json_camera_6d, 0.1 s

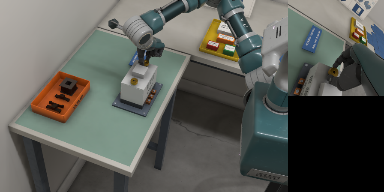R 6 -125 1330, -8 70 71, 51 -58 63, 10, tips 18 29 124, 17 62 124, 7 45 62, -10 43 56, -22 42 51. Base. Camera 977, 7 -70 -71
{"arm": {"position": [0.006, -0.125, 1.330], "rotation": [-0.854, -0.416, 0.314, 0.515, -0.581, 0.631], "gripper": 0.010, "thumb": [0.018, 0.029, 0.124], "index": [0.017, 0.062, 0.124], "middle": [0.007, 0.045, 0.062], "ring": [-0.010, 0.043, 0.056], "little": [-0.022, 0.042, 0.051]}, "base": [0.000, 0.000, 0.000]}

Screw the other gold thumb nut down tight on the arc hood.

{"arm": {"position": [0.009, -0.125, 1.330], "rotation": [-0.694, -0.549, 0.467, 0.716, -0.455, 0.529], "gripper": 0.000, "thumb": [0.016, 0.045, 0.119], "index": [0.018, 0.048, 0.120], "middle": [0.007, 0.045, 0.062], "ring": [-0.010, 0.042, 0.056], "little": [-0.021, 0.041, 0.051]}, "base": [0.000, 0.000, 0.000]}
